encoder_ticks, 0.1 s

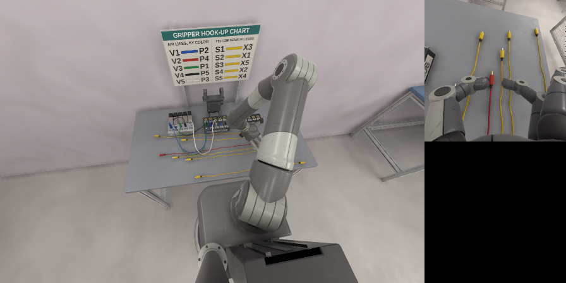R joints 29 58 25 114 111 -76 86, 485 -245 913, -10 -69 -72, -99 0 14, 24, tips 0 -25 158, 30 122 159, 0 23 160, -30 125 157. Torso joints 908. Base. Camera 7 145 1762, 51 -8 -86, -15 -99 0
2382,2712,2332,3345,3307,1183,3024,24,0,-25,158,30,122,159,0,23,160,-30,125,157,908,0,0,2048

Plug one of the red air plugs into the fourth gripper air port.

2384,2723,2324,3341,3291,1191,3028,24,0,-25,158,30,125,156,0,23,160,-30,125,157,909,0,0,2048
